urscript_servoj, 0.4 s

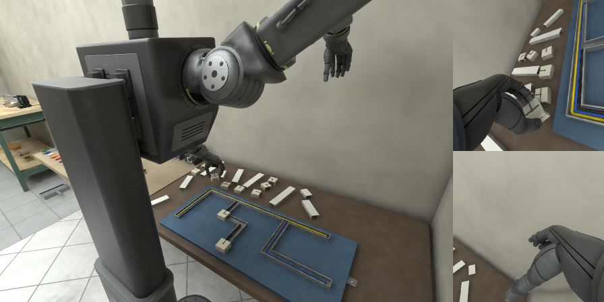R joints -18 127 26 117 95 -51 51, 497 -277 477, 0 0 -100, 100 0 0, 81, tips 13 -10 103, 18 89 104, 3 90 105, -11 90 102, -24 88 86. L joints 21 50 -64 110 28 -40 20, 393 136 53, 0 1 -100, -73 69 0, 31, tips 12 -17 104, 20 -60 105, 5 -60 105, -8 -34 48, -18 -35 43. Torso joints 875. Base. Camera -282 -465 580, 72 56 -42, 60 -80 -5
servoj([-0.3154, 2.2198, 0.4575, 2.0442, 1.6540, -0.8856, 0.8890]) # right
rq_move(0) # right
set_thumb([0.013, -0.010, 0.103]) # right
set_index([0.018, 0.089, 0.104]) # right
set_middle([0.003, 0.090, 0.105]) # right
set_ring([-0.011, 0.090, 0.102]) # right
set_little([-0.024, 0.088, 0.086]) # right
servoj([0.3662, 0.8761, -1.1175, 1.9223, 0.4920, -0.6986, 0.3491]) # left
rq_move(158) # left
set_thumb([0.012, -0.017, 0.104]) # left
set_index([0.020, -0.060, 0.105]) # left
set_middle([0.005, -0.060, 0.105]) # left
set_ring([-0.008, -0.034, 0.048]) # left
set_little([-0.018, -0.035, 0.043]) # left
set_torso([0.875])
set_base([0.000, 0.000, 0.0000])

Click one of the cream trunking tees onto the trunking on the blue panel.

servoj([-0.3145, 2.2189, 0.4572, 2.0446, 1.6545, -0.8861, 0.8884]) # right
servoj([0.7204, 0.8155, -1.4666, 1.7883, 1.1978, -0.6142, -0.5293]) # left
rq_move(204) # left
set_thumb([0.013, -0.040, 0.098]) # left
set_index([0.019, -0.047, 0.102]) # left
set_middle([0.004, -0.050, 0.102]) # left
set_ring([-0.008, -0.035, 0.048]) # left
